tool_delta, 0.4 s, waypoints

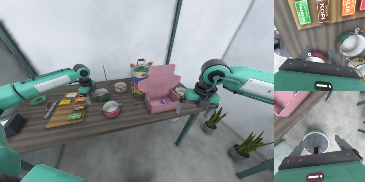R 257 338 282, 0 100 0, 97 0 -23, 110. L -312 426 480, 0 100 -1, 11 1 99, 67. Base. Camera 535, 0 60 80, 100 0 0

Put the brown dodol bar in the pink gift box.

R500500500 L619492512499500469500 B500500500
